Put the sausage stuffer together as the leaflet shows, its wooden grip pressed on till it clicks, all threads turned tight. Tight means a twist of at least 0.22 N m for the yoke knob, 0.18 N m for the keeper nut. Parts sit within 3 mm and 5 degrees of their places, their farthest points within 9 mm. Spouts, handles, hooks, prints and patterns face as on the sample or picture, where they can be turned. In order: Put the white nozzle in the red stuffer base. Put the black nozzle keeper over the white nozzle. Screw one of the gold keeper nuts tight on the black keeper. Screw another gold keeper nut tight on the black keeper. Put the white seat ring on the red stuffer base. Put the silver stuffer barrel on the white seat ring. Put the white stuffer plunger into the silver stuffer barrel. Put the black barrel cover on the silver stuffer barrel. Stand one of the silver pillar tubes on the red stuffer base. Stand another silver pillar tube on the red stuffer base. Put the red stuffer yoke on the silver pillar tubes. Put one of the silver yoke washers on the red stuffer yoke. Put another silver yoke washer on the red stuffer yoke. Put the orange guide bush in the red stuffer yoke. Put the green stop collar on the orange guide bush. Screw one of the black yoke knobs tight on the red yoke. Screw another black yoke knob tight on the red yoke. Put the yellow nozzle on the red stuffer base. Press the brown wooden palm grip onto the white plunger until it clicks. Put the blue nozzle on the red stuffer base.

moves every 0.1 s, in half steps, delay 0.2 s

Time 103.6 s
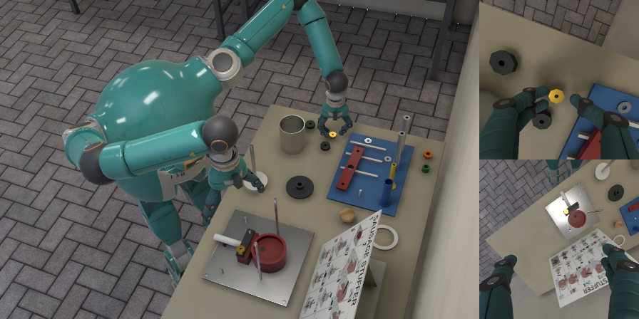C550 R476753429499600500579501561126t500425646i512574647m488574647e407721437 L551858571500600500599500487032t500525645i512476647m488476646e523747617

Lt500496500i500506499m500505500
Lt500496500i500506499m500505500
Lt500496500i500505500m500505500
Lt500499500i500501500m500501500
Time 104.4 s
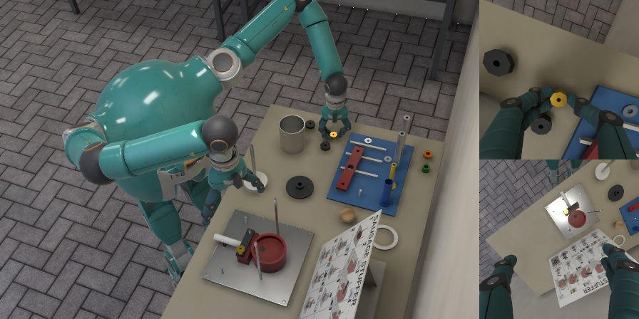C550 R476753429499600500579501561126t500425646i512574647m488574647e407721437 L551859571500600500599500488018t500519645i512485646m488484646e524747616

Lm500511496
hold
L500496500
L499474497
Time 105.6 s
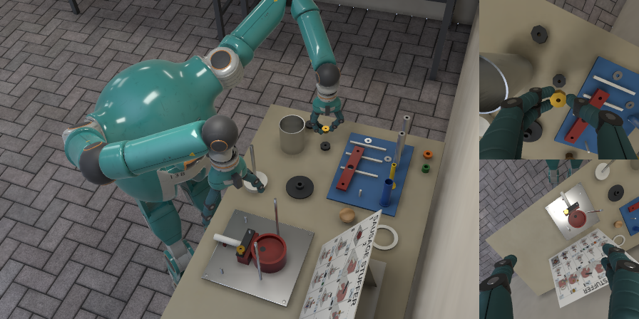C550 R476753429499600500579501561126t500425646i512574647m488574647e407721437 L541836557500600500600500496016t500518645i512485646m488484646e518745622

L441496410499490502500
L440500412499490502500
L440500412500490500500
L440500412500490500500e555512400
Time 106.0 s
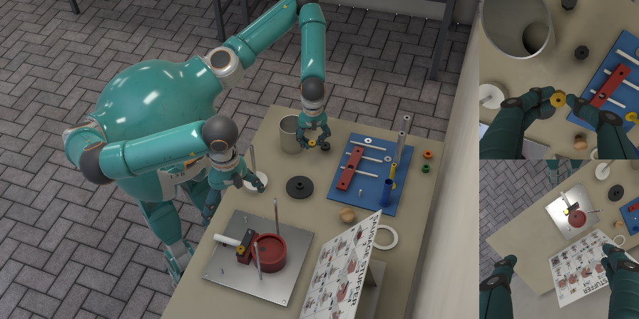C550 R476753429499600500579501561126t500425646i512574647m488574647e407721437 L528834538500600500600500503016t500518645i512485646m488484646e529747610

L442498413500490500500e547506389
L442498413500490500500
L440500412499488502500
L440500412499490502500
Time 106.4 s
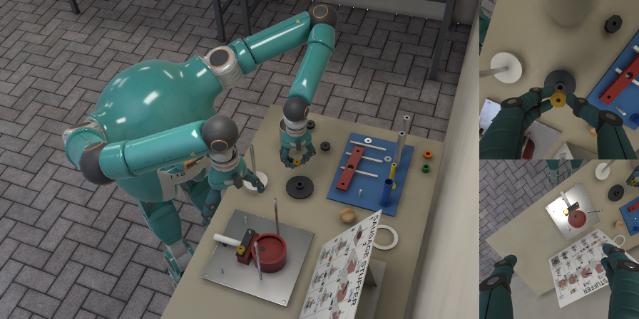C550 R476753429499600500579501561126t500425646i512574647m488574647e407721437 L515833520500600500599500510016t500518645i512485646m488484646e540750588

L441500415498490499500
L440498412498490499500e495504380
L440500412499490502500e484504381
L440504412499490502500e476508386
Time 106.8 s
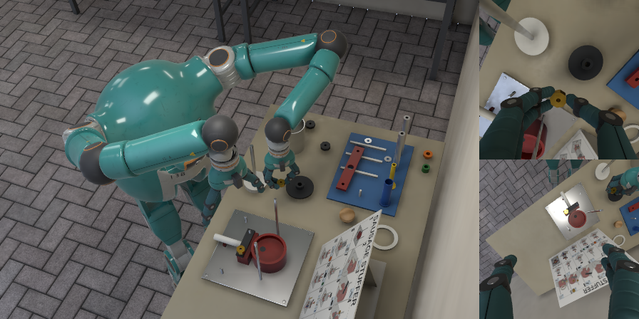C550 R476753429499600500579501561126t500425646i512574647m488574647e407721437 L501833501500600500598500518016t500518645i512485646m488484646e545753561

L441508415500490500500
L443514416498490499500
L445522419498492499500
L455524436497494501500
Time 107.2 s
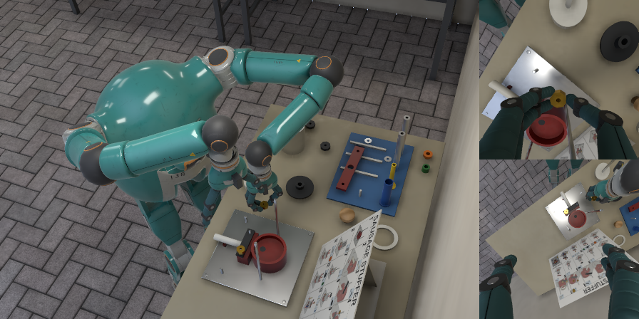C550 R476753429499600500579501561126t500425646i512574647m488574647e407721436 L488835481500600500597500526016t500518645i512485646m488484646e539754535

L468520454497494501500
L485512476
hold
hold
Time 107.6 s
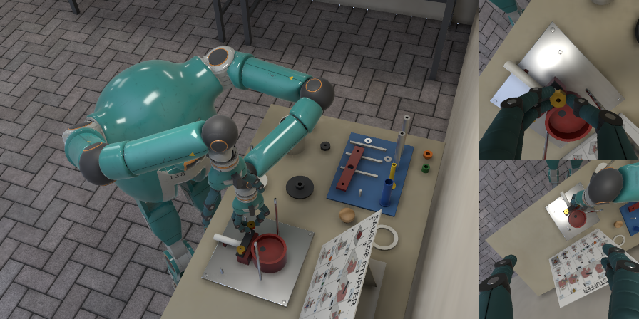C550 R476753429499600500579501561126t500425646i512574647m488574647e407721437 L478839469500600500595500531016t500518645i512485646m488484646e531759519

hold
L500500500
L498504499
L496506500502500501500
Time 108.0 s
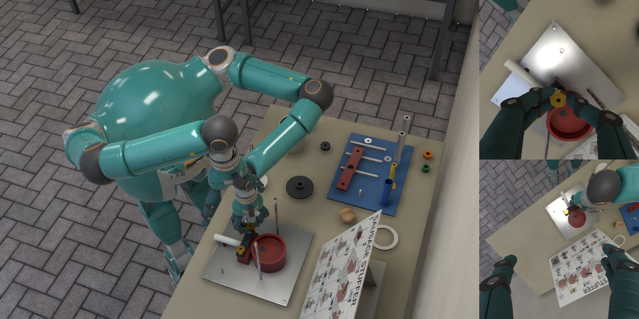C550 R476753429499600500579501561126t500425646i512574647m488574647e407721437 L478839469500600499595501531016t500518645i512485646m488484646e531760518

L496508500501500503500
L496508500501500503500
L498510499
L498510499
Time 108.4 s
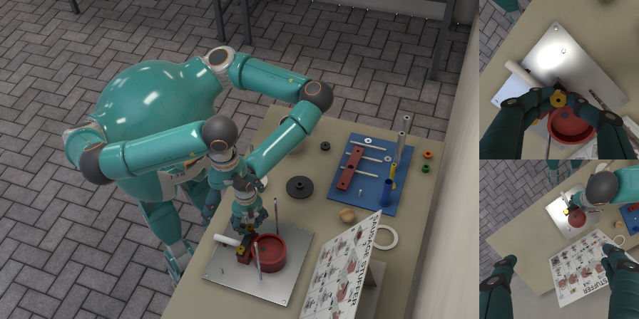C550 R476753429499600500579501561126t500425646i512574647m488574647e407721436 L478841469498600500595502531016t500518645i512485646m488484646e531761518

L500510500
L500510500
L499510502
L500508500
